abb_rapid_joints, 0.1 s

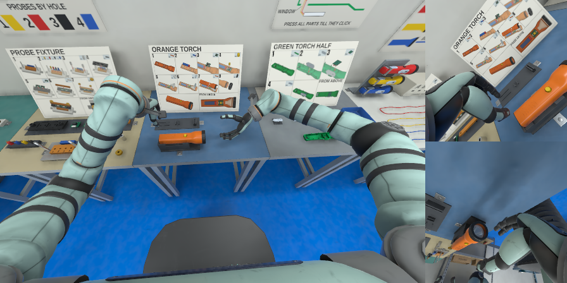R joints 64 52 -65 82 -67 75 -78, 501 -73 913, 0 100 0, -42 0 -91, 64, tips 12 1 104, 18 78 105, 3 78 105. L joints 45 32 -20 122 80 -140 97, 495 162 969, 0 0 -100, -100 0 0, 15, tips 13 -20 104, 13 -58 106, 6 -37 62. Torso joints 236. Base. Head -4 48. Camera 140 -6 1349, 56 -4 -83, -7 -100 1
T_ROB_R: MoveAbsJ [63.9,52.4,-65.0,81.9,-66.6,74.8,-77.8], vmax, fine, tool0;
T_ROB_R: g_MoveTo 64.4;
T_ROB_R: Set_thumb [12.3,0.9,104.2];
T_ROB_R: Set_index [18.2,78.0,105.2];
T_ROB_R: Set_middle [3.4,77.8,105.2];
T_ROB_L: MoveAbsJ [45.1,31.8,-19.8,121.8,80.5,-140.3,97.5], vmax, fine, tool0;
T_ROB_L: g_MoveTo 14.8;
T_ROB_L: Set_thumb [12.9,-20.2,104.5];
T_ROB_L: Set_index [12.9,-58.2,105.6];
T_ROB_L: Set_middle [5.6,-36.9,62.1];
Set_torso [236.2];
Set_base [0.0,0.0,0.0];
Set_head [-3.8,48.4];

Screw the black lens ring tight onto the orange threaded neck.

T_ROB_R: MoveAbsJ [63.7,52.7,-64.9,82.5,-66.6,74.5,-77.5], vmax, fine, tool0;
T_ROB_R: g_MoveTo 64.6;
T_ROB_R: Set_thumb [12.4,0.9,104.2];
T_ROB_R: Set_index [18.2,77.8,105.3];
T_ROB_R: Set_middle [2.9,78.2,105.2];
T_ROB_L: MoveAbsJ [45.1,31.8,-19.9,121.8,80.4,-140.2,97.5], vmax, fine, tool0;
T_ROB_L: g_MoveTo 14.7;
T_ROB_L: Set_thumb [12.7,-20.0,104.4];
T_ROB_L: Set_index [13.0,-58.6,105.5];
T_ROB_L: Set_middle [5.6,-36.9,61.3];
